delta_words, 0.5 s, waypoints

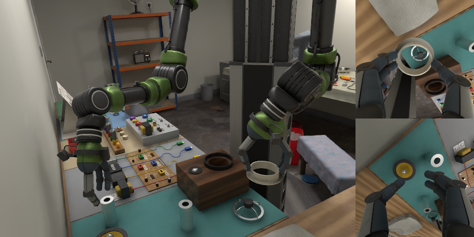R -235 400 562, 0 100 5, 5 -5 100, 40, tips 0 -29 145, 12 28 146, -12 28 146. L 204 371 593, 0 100 0, -99 0 12, 67, tips 0 42 145, 12 -42 147, -12 -42 147. Base. Camera 1327, -2 35 94, 100 7 0

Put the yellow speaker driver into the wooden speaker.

R right 18 down 82 near 37 ccw 4 open 1t500500500i500500500m500500500 L right 0 close 14t500486498i500513499m500513499 B500500500
